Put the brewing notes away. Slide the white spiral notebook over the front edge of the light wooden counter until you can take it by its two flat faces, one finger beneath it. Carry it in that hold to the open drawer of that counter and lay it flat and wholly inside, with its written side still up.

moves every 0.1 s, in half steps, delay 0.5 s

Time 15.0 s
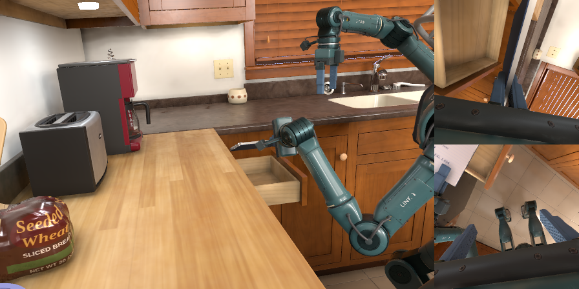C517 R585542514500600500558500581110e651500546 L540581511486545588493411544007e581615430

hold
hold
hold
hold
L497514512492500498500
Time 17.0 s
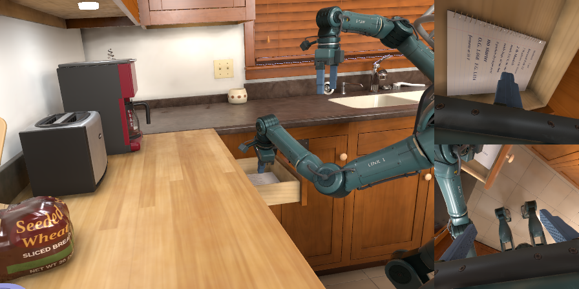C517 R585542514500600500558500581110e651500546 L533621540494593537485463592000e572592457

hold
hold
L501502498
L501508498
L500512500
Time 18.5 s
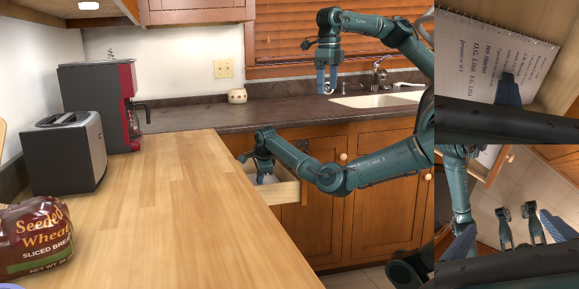C517 R585542514500600500558500581110e651500546 L533629541494593538486462591000e573593457

L486506496
L490506498
hold
hold
hold
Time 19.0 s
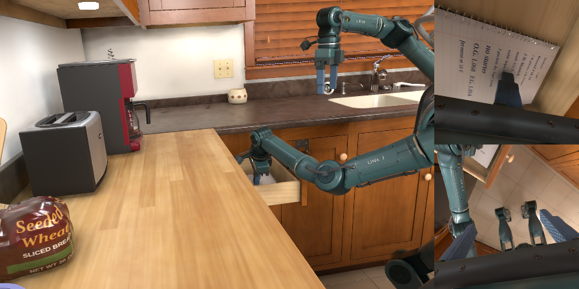C517 R585542514500600500558500581110e651500546 L529629540495593538486462591000e572592457

L499482497
L498460495499498502540
L500430496499500502540
L502414492502500501540
L501406487509500500540e487486490
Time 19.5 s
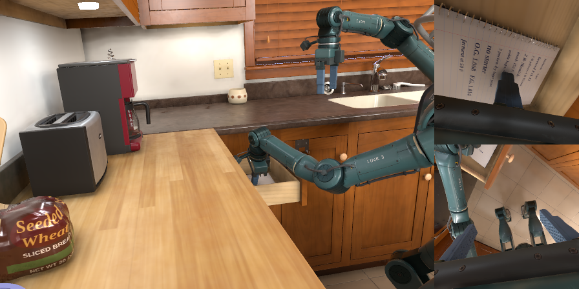C517 R585542514500600500558500581110e651500546 L528629540495593538486462591000e571591457

L502406481515500501540
L505406476519500502540
L505408471521500503540
L507412466521500503540e488504470
L506418463519502502540e490504473
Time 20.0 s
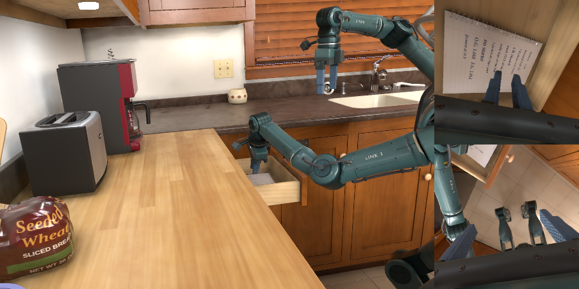C517 R585542514500600500558500581110e651500546 L528611538493592540485460590028e568587456

L505436467514500502540
L503456475510500502537
L501478487
L502494496
hold
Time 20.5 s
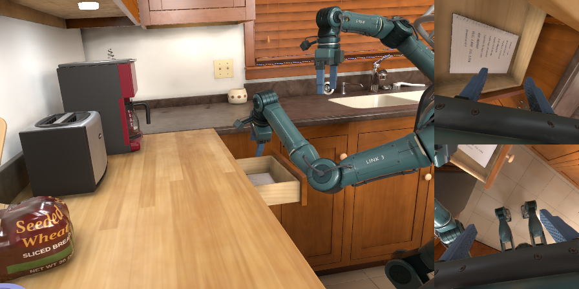C517 R585542514500600500558500581110e651500546 L529587530491583556487444582073e564587448

hold
hold
L500500500
hold
hold
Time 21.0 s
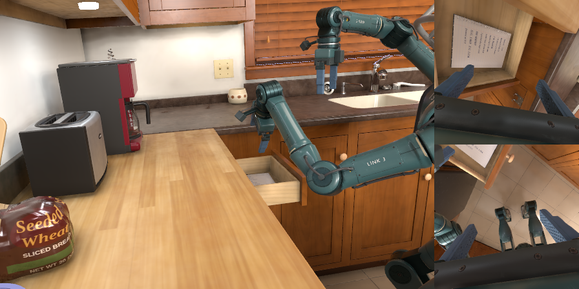C517 R585542514500600500558500581110e651500546 L530581526490580559488440579110e563587445

hold
hold
hold
hold
hold
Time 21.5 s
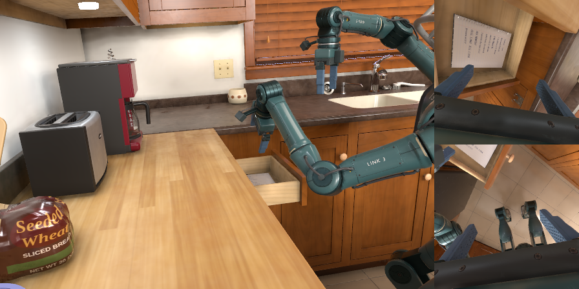C517 R585542514500600500558500581110e651500546 L530581526490580559488440579110e563587446

hold
hold
hold
hold
hold
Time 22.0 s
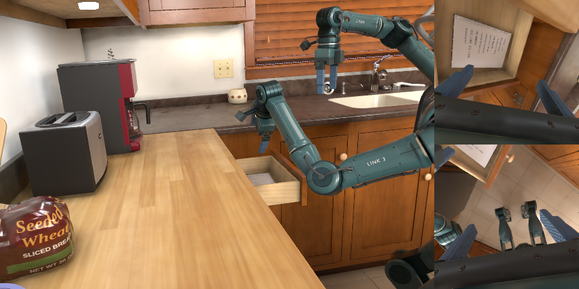C517 R585542514500600500558500581110e651500546 L530581526490580559488440579110e563587446

hold
hold
hold
hold
hold
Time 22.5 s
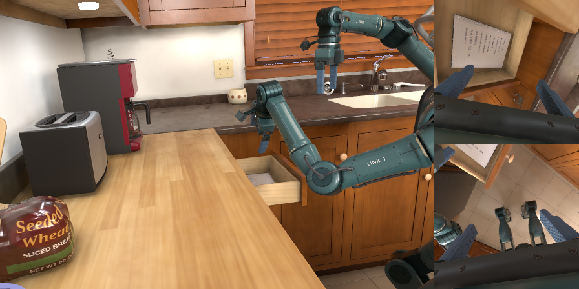C517 R585542514500600500558500581110e651500546 L530581526490580559488440579110e563587446

done
